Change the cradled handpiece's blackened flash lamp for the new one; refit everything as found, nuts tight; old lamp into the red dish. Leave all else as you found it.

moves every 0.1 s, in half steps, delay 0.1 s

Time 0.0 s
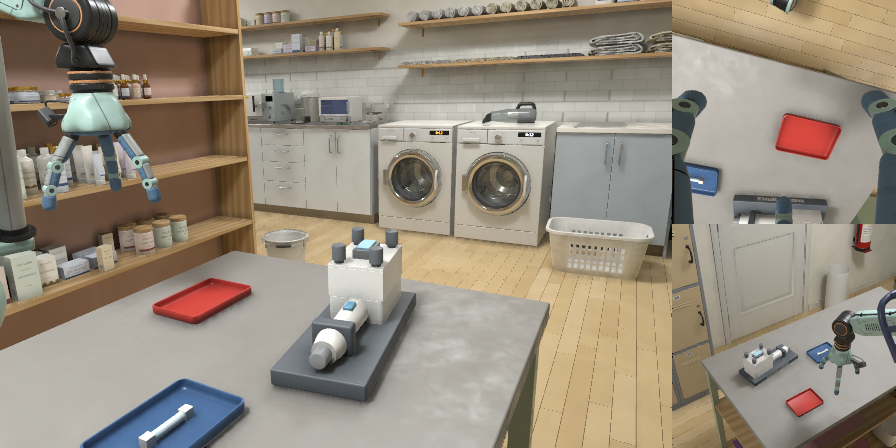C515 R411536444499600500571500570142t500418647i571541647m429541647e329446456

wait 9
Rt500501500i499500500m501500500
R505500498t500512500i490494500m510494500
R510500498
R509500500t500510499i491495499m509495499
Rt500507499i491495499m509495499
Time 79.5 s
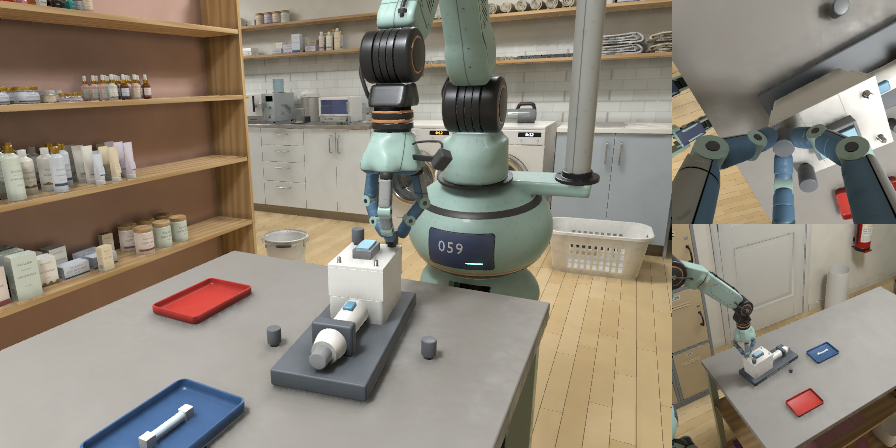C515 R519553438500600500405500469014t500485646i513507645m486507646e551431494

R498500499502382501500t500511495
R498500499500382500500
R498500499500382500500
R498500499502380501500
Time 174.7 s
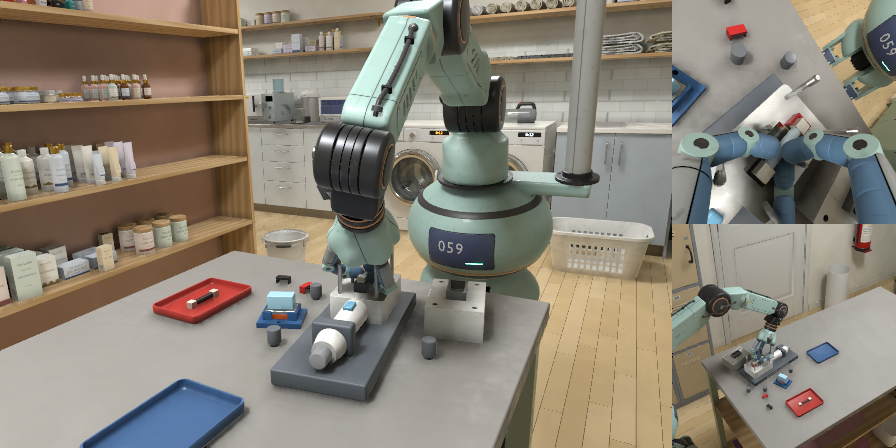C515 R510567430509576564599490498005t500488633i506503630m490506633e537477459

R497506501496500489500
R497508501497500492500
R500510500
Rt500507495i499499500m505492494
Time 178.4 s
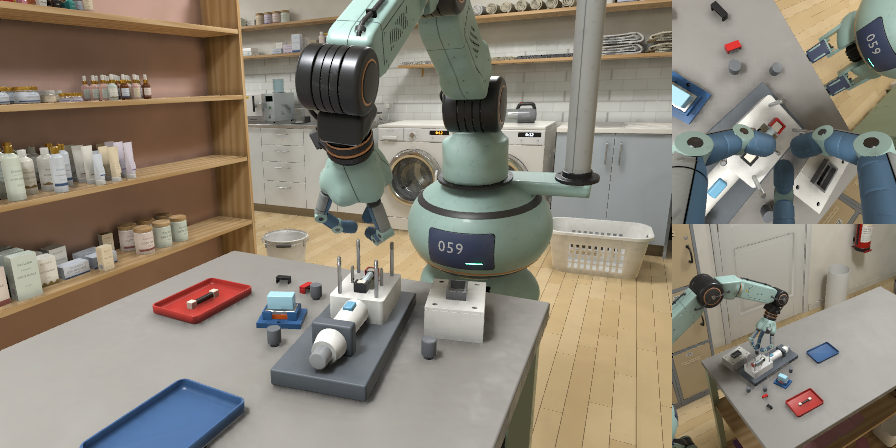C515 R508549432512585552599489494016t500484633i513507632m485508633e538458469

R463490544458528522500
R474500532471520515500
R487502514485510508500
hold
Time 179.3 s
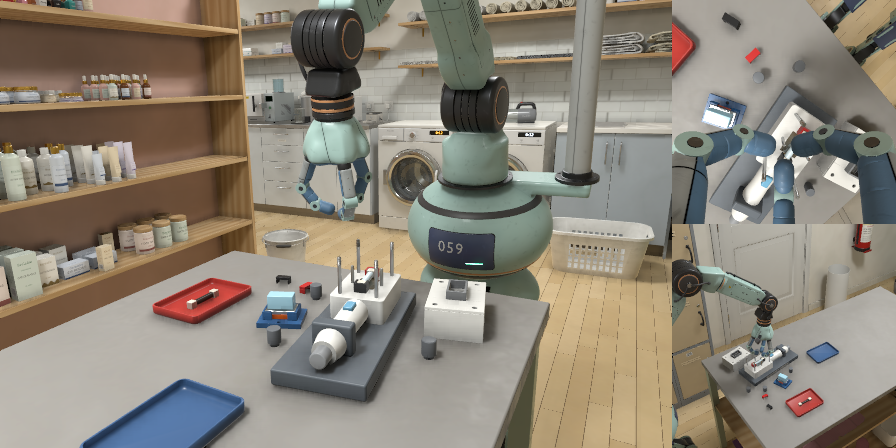C515 R500546440505598520597501474017t500483633i514508633m486508633e541439487

Rt500449515i545526515m455526515
Rt500449508i546527507m454527507
Rt500463500i533520499m466519499
Rt500481496i517510496
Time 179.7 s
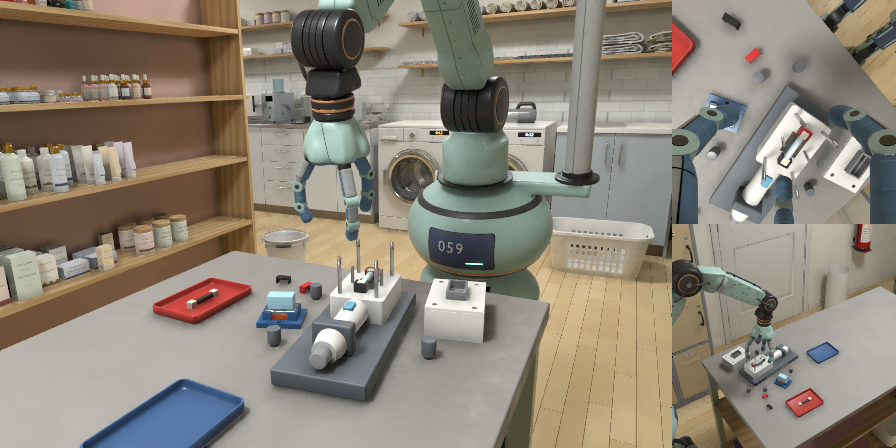C515 R500546440505598520597501474110t500437650i554531650m446531650e541439487

hold
Rt500497499i502501499
hold
hold
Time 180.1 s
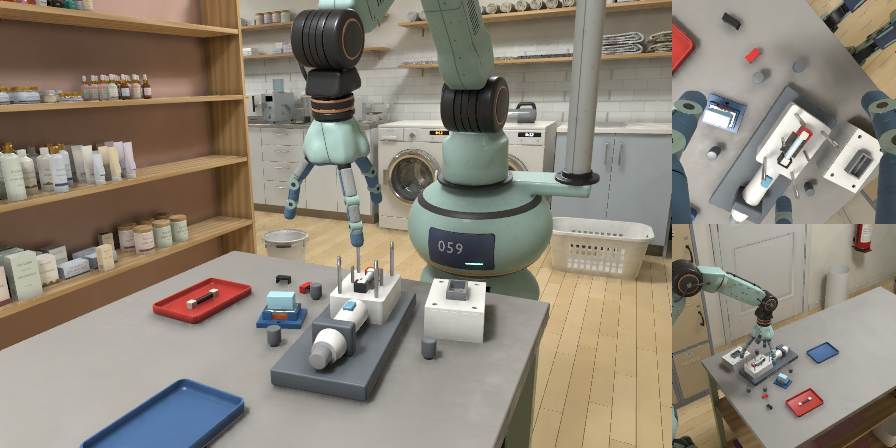C515 R500546440505598520597501474142t500418646i571541647m429540647e541439487

R499498502t500507500i494496500m506497499
R496494503497502501500t500512500i490494500m510495499
R496496505497504501500t500512500i490494500
R494498508499506502500t500509499i491495499m509495499
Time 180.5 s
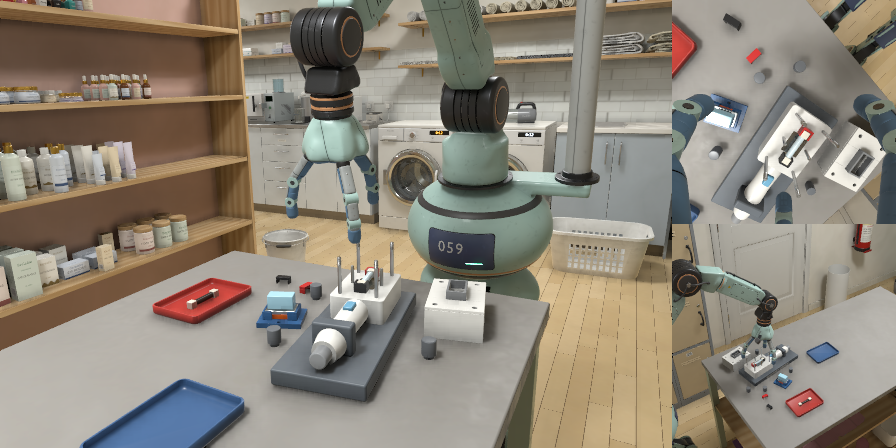C515 R500546440504598519596501473130t500427647i563536647m437536647e541438488

R491502509499506502500t500506500i491495500m510494500
R490504511499506502500t500505500i490494500m511494500
R487506514499506502500t500505500i490494500m511494500
R486508515497508501500t500506500i490494500m511494500
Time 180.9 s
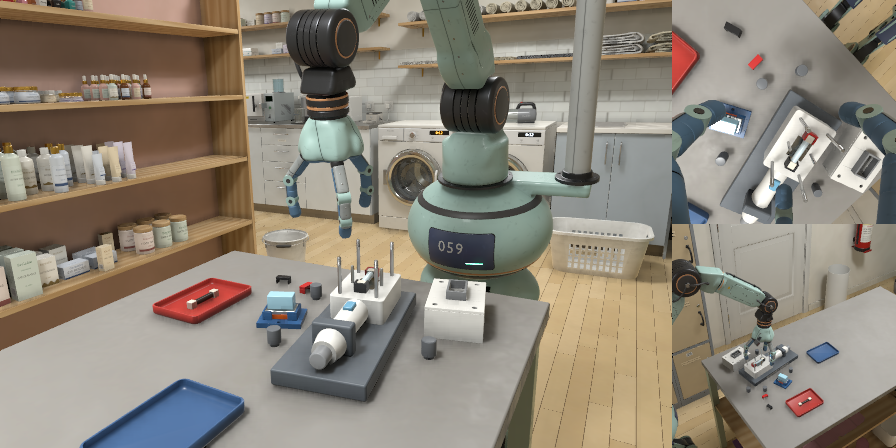C515 R498546442504598519595502469107t500436647i552530647m448530647e541438489

R486510515497510501500t500507500i490494500m511494500
R483510516498510504500t500508500i490494500m511494500
R481514520498512504500t500509500i490494500m510494500
R481514520496512503500t500509500i490494500m510494500
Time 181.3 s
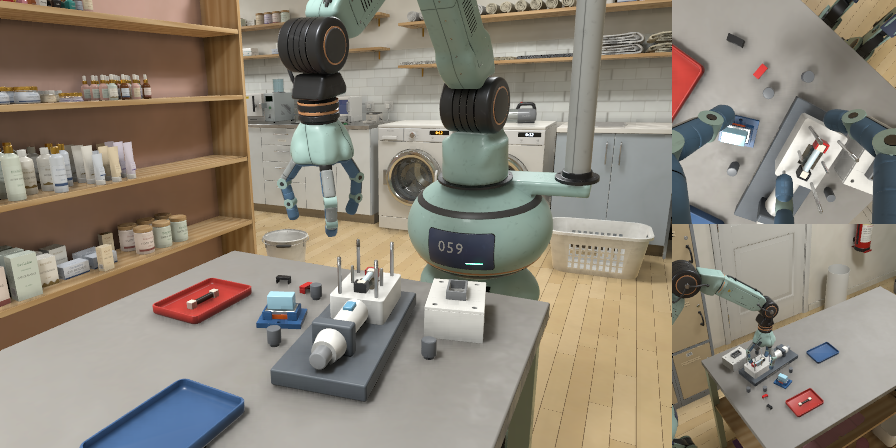C515 R494548446504599516592503462082t500445647i540523647m461523647e539438490

R479516521496512503500t500509500i489494500m510494500
R478516523496514503500t500511500i489494500m510494500
R481518522496514503500t500512500i490495500m505497500
R481518522496512503500t500512500i495497500m504497500
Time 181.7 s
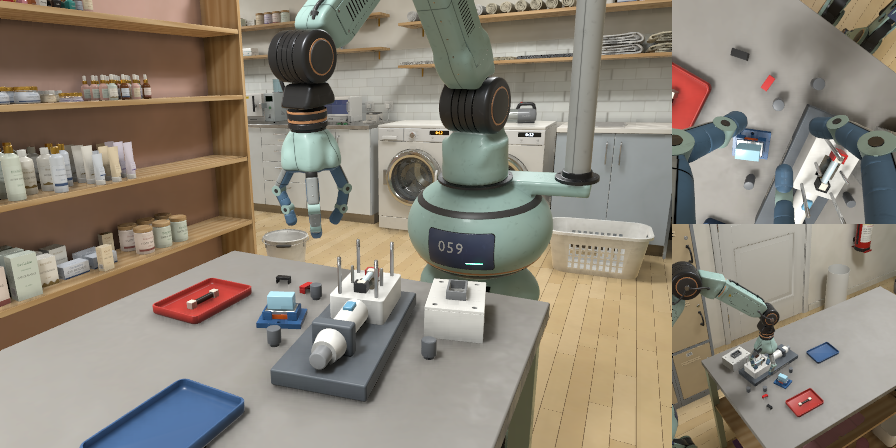C515 R490552451504599513588503452055t500457647i528516647m472516647e537438492

R481518522496512503500t500512500i497498500m503498500
R479518521498514504500t500502499i497498499m503498499
R481518522498514504500t500505498i491495497m509495497
R481518522496514503500t500502499i498499499m502499499
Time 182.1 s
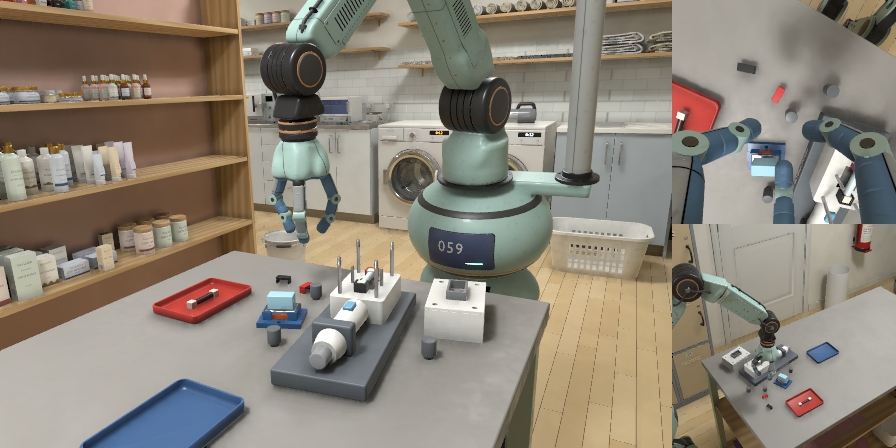C515 R485556455503599511583504444042t500467646i523513646m476514646e534438493

R481518520496514503500t500508499i494496498m506497498
R481520520496514503500t500511497i491494495m509495496
R481520520496512503500t500500501i503502501m497502501
R481520520496512503500t500498502i507504503m494503503
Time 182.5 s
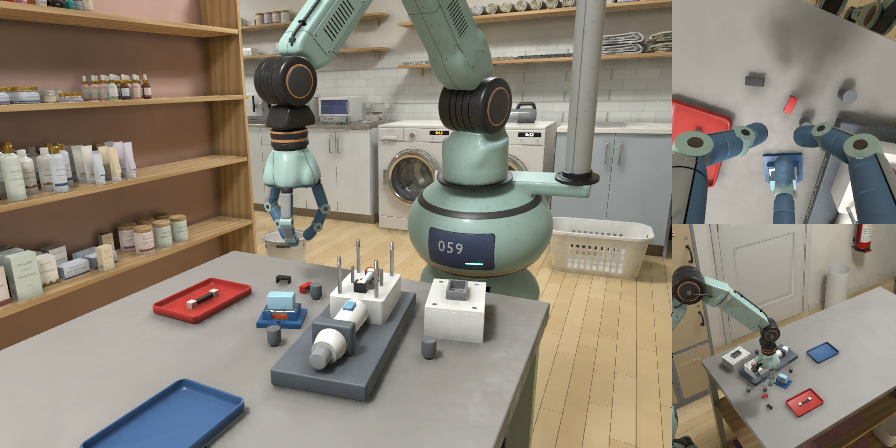C515 R481560460502600508576504435022t500477644i514508643m484509643e532439495

R480522519496514503500
R481522520496514503500
R482522518496514503500
R485522517495512502500
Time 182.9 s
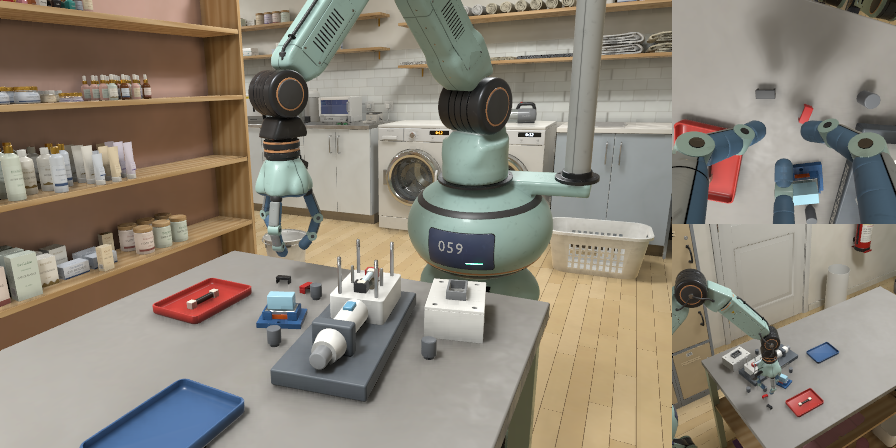C515 R477565464501600505569503428037t500473647i523513647m477513647e528441495

R486522515497512501500
R488520512497510501500
R491518509497508501500
R493518510497508501500
